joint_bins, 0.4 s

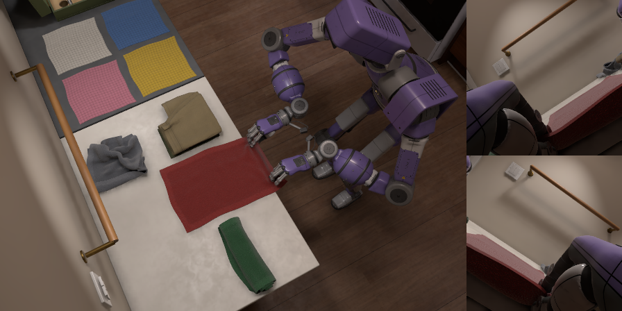R joints 78 41 -94 120 -36 -81 100, 520 -80 822, 68 3 -73, 73 0 68, 0, tips 16 39 125, 21 52 126, 3 48 126, -12 47 122. L joints 44 33 -54 120 -43 -62 76, 519 79 822, 68 -3 -73, -73 0 -68, 0, tips 16 -39 125, 22 -50 126, 6 -51 126, -13 -47 122. Torso joints 375. Base. Camera 961 620 2415, -20 -39 -90, -89 46 0

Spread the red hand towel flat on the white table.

146 131 145 138 202 132 103 0 128 128 128 128 128 128 128 128 128 128 128 128 153 127 135 139 206 95 91 0 128 128 128 128 128 128 128 128 128 128 128 128 128 128 128 128
